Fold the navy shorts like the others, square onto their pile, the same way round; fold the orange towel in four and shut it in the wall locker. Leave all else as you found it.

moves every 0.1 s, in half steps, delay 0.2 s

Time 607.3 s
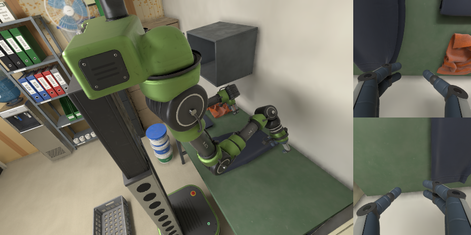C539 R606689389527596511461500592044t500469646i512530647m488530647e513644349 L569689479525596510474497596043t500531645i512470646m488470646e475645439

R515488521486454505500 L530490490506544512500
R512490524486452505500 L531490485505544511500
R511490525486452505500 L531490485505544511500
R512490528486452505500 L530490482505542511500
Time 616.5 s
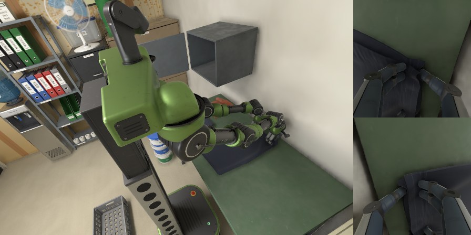C539 R623729431490599497408490462024t500480645i512521646m488520646e547644377 L609729463491600496592510537024t500521646i512480646m488480647e515649445

R488506493t500505500i500496500m500495500 L488508496t500494500i500504500m500505500
Rt500506500i500496500m500495500 Lt500494500i500505500m500505500
R494506495499500502500t500506499i500496500m500495500 Lt500493500i500506500m500506500
Rt500506499i500496500m500495500 L491508499t500493500m500506500
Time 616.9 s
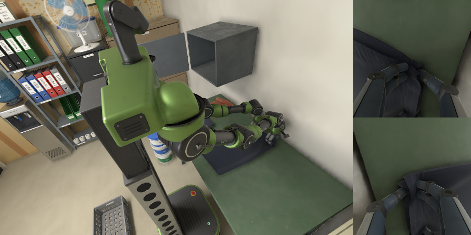C539 R622729431489599496408489463014t500485646i512516646m488515646e546646376 L608729462490599496592511537015t500517646i512485647m488485647e514650445

Rt500501499i500496500m500495500 Lt500498499i500506499m500507499
Ri500495500m500499500 Li500507499m500502499
hold
Ri500497500 Li500506499
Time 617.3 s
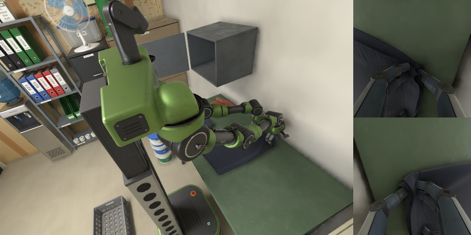C539 R622729431489599496408488463011t500487646i512514647m488514647e546645376 L607729462490599496592511537010t500515647i512488647m488487648e514650445

Rt500510496i500492497m500491497 Lt500493497i500505498m500505498
Rt500520490i500485493m500484493 Lt500483492i500512494m500512495
Rt500525486i500479490m500478490 Lt500475487i500519491m500519492
Rt500521488m500480491 Lt500475486i500520490m500519491
Lm500517492
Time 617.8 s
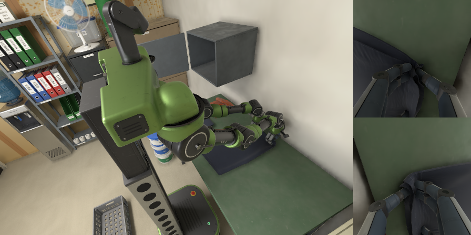C539 R622729431489599496408488463004t500491644i512512646m488511646e547645376 L607729462489599496592512537005t500513645i512491646m488490646e514650445

Lt500478488
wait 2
R495504494 L493506500
R493500492 L491502499
R489494492 L485494497
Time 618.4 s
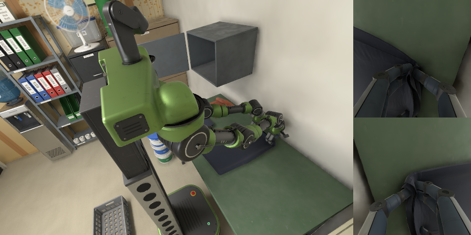C539 R622729431489599496408488463002t500493642i512512646m488511646e546645376 L607729462489599495592512537000t500509643i512492646m488492645e514650445

R483484490 L480486493
R475474487 L473476490
R470462483 L469464488
R466456482 L465456484
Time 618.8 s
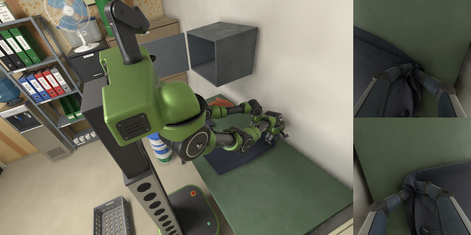C539 R620728430489599496408488463001t500493642i512511646m488511646e544649375 L606728461489599495592512537000t500509643i512492646m488493645e511653444

R464452481 L463452483
R461452482 L462452484
R461452482 L462452484
R460452480500500500500 L460452483
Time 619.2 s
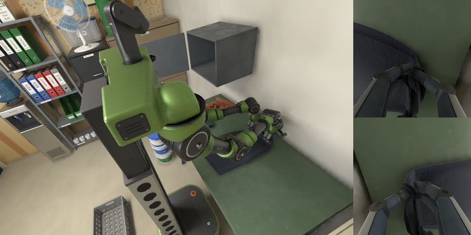C539 R614720427489599496408488463001t500493642i512510646m488511646e536658369 L599720459489599496592511537000t500509643i512493646m488493645e503660442

R460452480 L459452482
R458452479501500498500 L459452482500500500500
R458454479 L459454482501500498500
R460458480501500498500 L459458482
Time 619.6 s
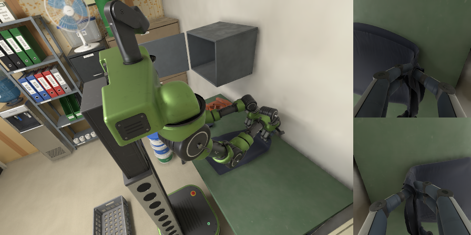C539 R608713425489599496408489463001t500493642i512510646m488511646e531662366 L594713456489599496592511537000t500509643i512493646m488493645e498664441

R464462481 L462460484501500498500
R469466485500500497500 L468466486501500498500
R475474487 L474474488
R483480490 L480482493501500498500
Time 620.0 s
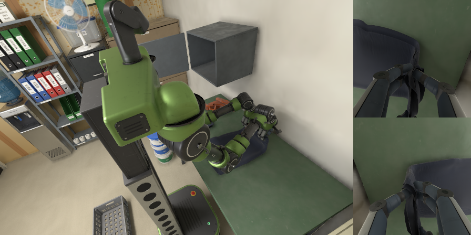C539 R602706422491600497408490463001t500493642i512510646m488511646e526666363 L587706453491600496592510537000t500509643i512493646m488493645e492667439

R488488493500500500500 L488486496
hold
R497496498 L496496499
hold
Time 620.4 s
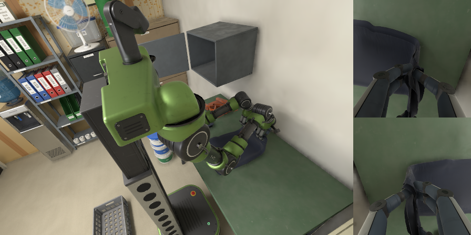C539 R599703420492600497408491462001t500493642i512510646m488511646e523668361 L584702452492600497592509537000t500509643i512493646m488493645e490669438

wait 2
R498498499 L496498499
R497496498 L494496498
R491490496501500498500 L490492497
R488486493 L486486495501500498500
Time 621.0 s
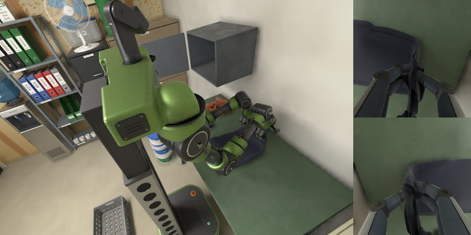C539 R599702420491600497408491462001t500493642i512510646m488511646e523668361 L584702452492600497592509537000t500509643i512493646m488493645e489669438

R481480491 L480480493
R478476489500500497500 L477474491500500497500
R472470487 L471470489500500497500
R467466484501500496500 L466464485501500496500
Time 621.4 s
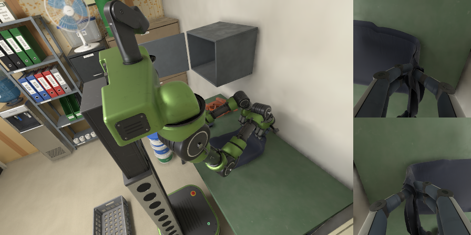C539 R596699419492600498408492462001t500493642i512510646m488511646e521669360 L581699451493600497593508537000t500509643i512493646m488493645e487670438

R464458481 L460458483
R460452480504502495500 L459450482504500495500
R457446478502502494500 L454446481504500495500
R455442477502500494500 L453442480502500494500
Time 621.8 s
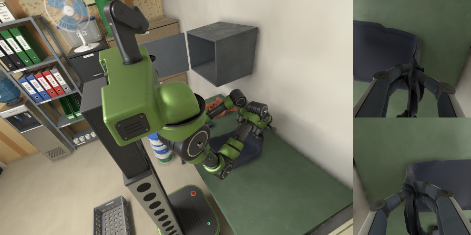C539 R591694417494600498408494462001t500493642i512510646m488511646e519671358 L576694448495600497593506537000t500509643i512493646m488493645e484671437

R452442477502500494500 L451442479502500494500
R452442477502500494500 L451442479502500494500
R451444476502500494500 L449444478503500492500
R449446475503500492500 L447446478503500492500
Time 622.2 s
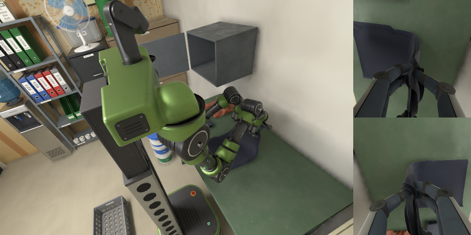C539 R584685413498600500407498462001t500493642i512510646m488511646e514672356 L569685445498600499593502537000t500509643i512493646m488493645e480673436

R446450473503500492500 L443450476503500492500
R441456472503500492500 L440456473503500492500
R438462470503500490500 L434462472504500491500
R435470470503500490500i500483492 L432470470504500491500
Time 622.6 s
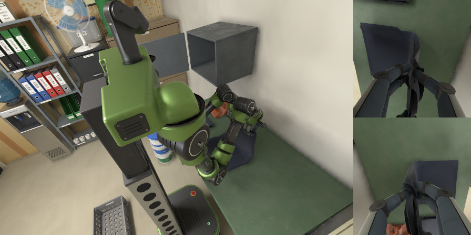C539 R575676409503600502407503462000t500493642i512510646m488511646e510674354 L561676441503600501593497537000t500509643i512493645m488493645e476675434

R432486468503500490500 L430484471504500491500
R432500468504500491500 L430500471504500491500
R432516468504502491500 L431516469504500491500
R435526470504502491500 L432526470504500491500
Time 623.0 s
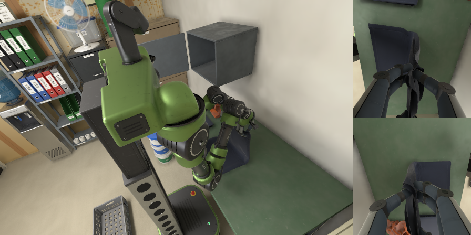C539 R564672404509600504408510462000t500493642i512510646m488511646e503677349 L550672436509600503592491537000t500509643i512493645m488493645e467677433

R437536471503500490500 L434534472504500491500
R441542472503500490500 L437540474504500491500
R443546473501500491500 L442546475504500491500
R446550475503500492500 L445550477503500492500
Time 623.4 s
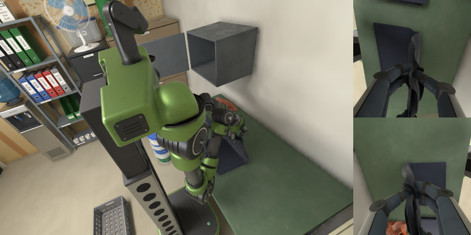C539 R553676399514599507408516463000t500493642i512510646m488510646e493679337 L539676431515599506592484537000t500509643i512493645m488493645e452679433

R448554477503500492500 L447554478503500492500
R451556476503500492500 L448554479503500492500
R452556477503500492500 L449554478503500492500
R454552479 L453552480502500494500
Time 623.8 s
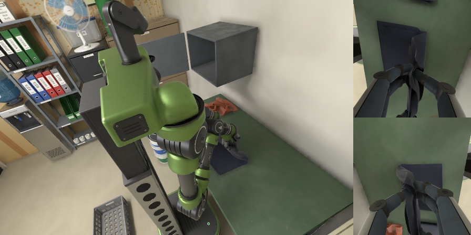C539 R545684396519598508409521463000t500493642i512510646m488510646e483679322 L530685427519598508591479536000t500509643i512493645m488493645e435678437

R457548481502500494500 L456548483501500496500
R461544482 L460542483501500496500
R467540484 L466536485
R472534487501500498500 L469532488
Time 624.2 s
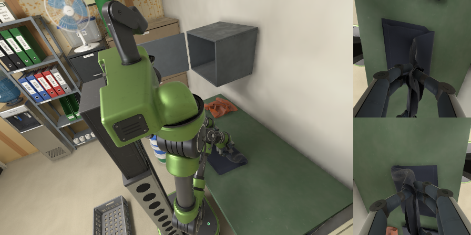C539 R536694392523597510410525464000t500493642i512510646m488510646e478675305 L522694424523597509590476536000t500509643i512493645m488493645e420675446

R478526489501500498500 L474526491501500498500
R481522491 L480522493
R486516492 L486514495
R491512496 L491510496
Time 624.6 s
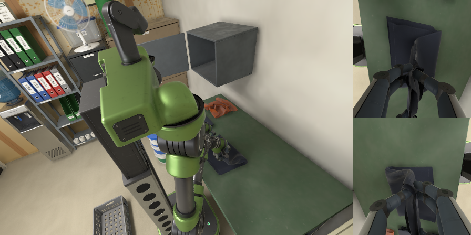C539 R532698390524597510410526464000t500493642i512510646m488510646e478673300 L518698422524597509590474536000t500509643i512493645m488493645e417673450

hold
R498504499
hold
L497500500
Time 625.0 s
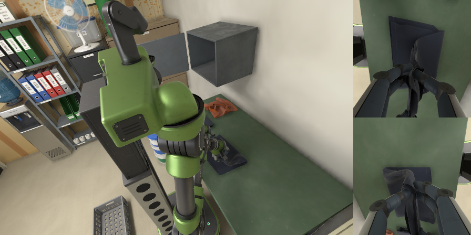C539 R531699389524597510410526464000t500493642i512510646m488510646e479672297 L517700421524597509590474536000t500509643i512493645m488493645e416672452

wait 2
R498504499 L497502500
R497508498501500498500 L496506499501500498500
R494512495500500497500 L492510497
R490516493500498497500 L489514495501500498500
R486522492501498496500 L485522494501498496500
R483528490501498496500 L481528491
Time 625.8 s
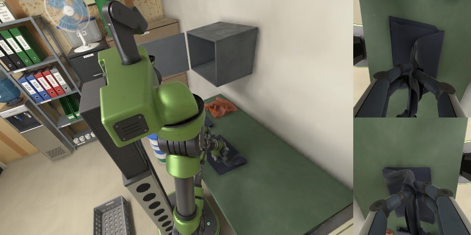C539 R531700389524596511410526464000t500493642i512510646m488510646e479672296 L516700421525596510590473536000t500509643i512493645m488493645e415672453

R481534489501498496500 L477532491501498496500
R478538486501498496500 L475534489502498494500
R478540486502498494500 L474536488502498494500
R476540485502498494500 L474538488502498494500
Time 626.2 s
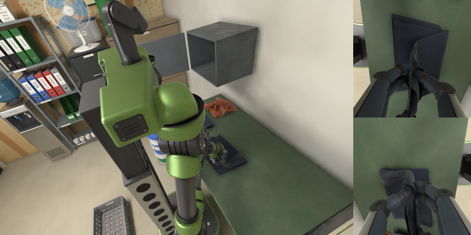C539 R528704388526596511411529463000t500493642i512510646m488510646e481670292 L514704420527596510589471537000t500509643i512493645m488493645e415671457

R476540485502498494500 L474538488501498496500
R476538485501498496500 L474538488501498496500
R476540485499498494500 L474538488502498494500
R476540485499498494500 L474538488502498494500
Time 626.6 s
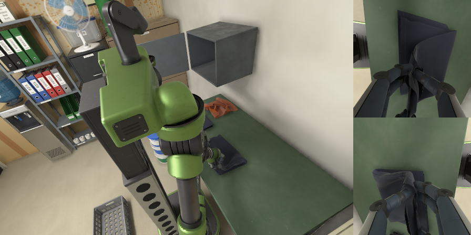C539 R524710386529595513413532463000t500493642i512510646m488510646e485667286 L510710418530595512587468537000t500509643i512493645m488493645e415669464

R476540485500498493500 L472538487502498494500
R476540485502498494500 L472538487501498496500
R476540485502498494500 L472538487502498494500
R476538485502498494500 L474538488
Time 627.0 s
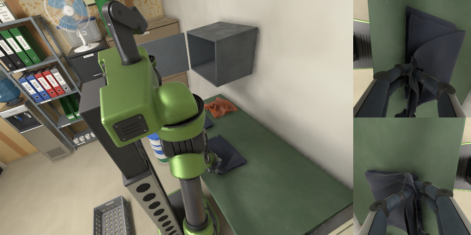C539 R520716383532594514415535462000t500493642i512510646m488510646e491666283 L506716415533594513585465538000t500509643i512493645m488493645e419668469

R476536485 L474536488504498495500
R478536486501498496500 L475534489502498497500
R481530489 L479528492502498497500
R485526489501500496500 L482522494
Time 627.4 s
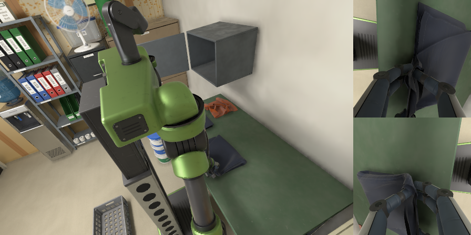C539 R517722381536592515416539462000t500493642i512510645m488510646e499665283 L502723413536592514584462538000t500509643i512493645m488493645e425668473

R489518492500500497500 L486516495501500498500
R492514494 L490512497
hold
hold
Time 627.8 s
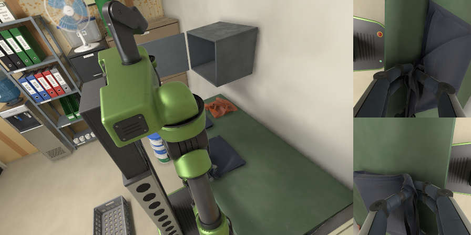C539 R514726380538591516417541462000t500493642i512510645m488510646e505665284 L499726412537591515583460539000t500509643i512493645m488493645e429668474

R498504496
hold
hold
hold
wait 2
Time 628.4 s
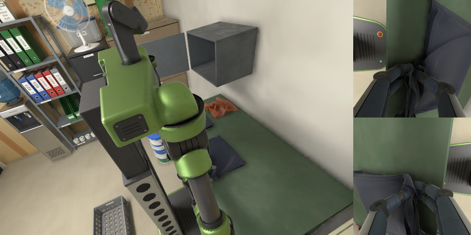C539 R513727380538591516417541461000t500493642i512510645m488510646e505665284 L498727411538591515583459538000t500509643i512493645m488493645e430668474

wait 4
Rt500516492i500486493m500484493 L497502500t500482491i500515493m500513494
R498504496498500503500t500501499i500499498m500498498 L496502499499500502500t500497497i500500498m500499499
R495502496496500505500t500482503i500516501m500515501 L494500498498500506500t500516502i500482501m500481502
R492502494496500509500t500473503i500522501m500522500 L491498499496500509500t500525503i500477502m500476502
R489500495495500511500t500473502i500522501m500523500 L490498497495500511500t500526503i500475501m500476501
R488498496496500512500t500479500i500512500m500513500 L488498496495500511500t500520500i500486500m500487500
R488498496495500511500t500487500m500505500 L489498495496500512500t500513500i500494500m500495500
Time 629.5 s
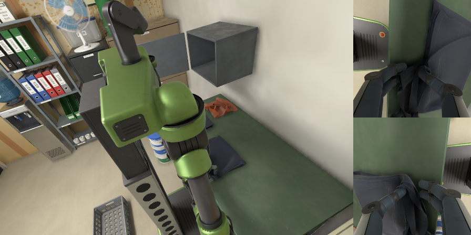C539 R512727379534593514416536461042t500470645i512529647m488529646e504664284 L497727411534593513585464539041t500530646i512473647m488472647e429668474

R488498496496500512500t500493500 L488498496496500512500t500508499
R486498495495500514500t500498500m500499500 L486498495496500512500t500497500i500502500m500502500
R486498495495500514500t500501500 L486498495493500512500t500487499i500507499m500507499
R485500494493500512500t500506500 L485498494495500514500t500478496i500513497m500513497
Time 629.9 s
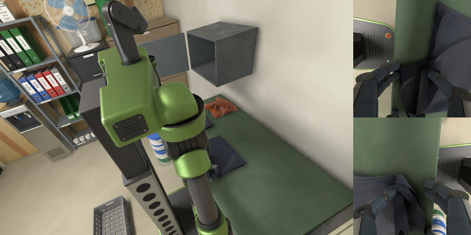C539 R510727378527596512413529460059t500458645i512533646m488534646e503664283 L495727410527596511587471540057t500541645i512467647m488467647e427668474

R484500495495500511500t500507500 L485498494495500514500t500477494i500515496m500516496
R482498494496500512500 L483498493495500514500t500505501i500494501m500494501
R482498494495500514500 L483500493493500512500
R481498491495500514500 L482500494495500511500
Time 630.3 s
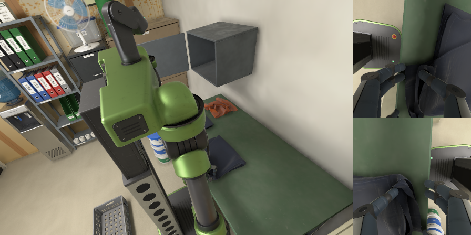C539 R508727377521597509412523459053t500464645i512533646m488533646e501664282 L493727409521597508589478541022t500519641i512480644m488480644e426668474

R481498491495500511500 L480500493497500510500
R479498492496500509500 L479498492497500510500
R477500491496500509500t500501501 L477498491497500510500
R477500491496500509500 L475498489496500509500
